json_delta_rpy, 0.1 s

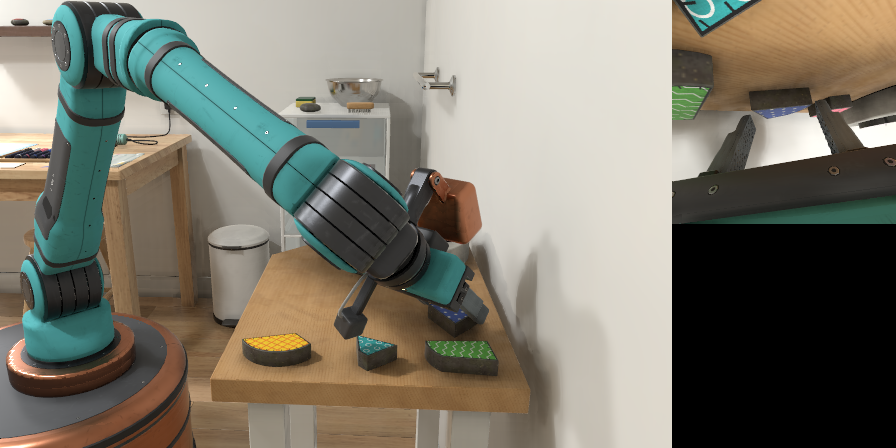R 759 -554 29, 56 52 -64, -69 73 0, 66. Camera 601 -1197 329, 3 95 -30, 100 -4 0

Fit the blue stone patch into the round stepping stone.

{"arm": {"position": {"x": 0.0, "y": -0.1, "z": -0.5}}}
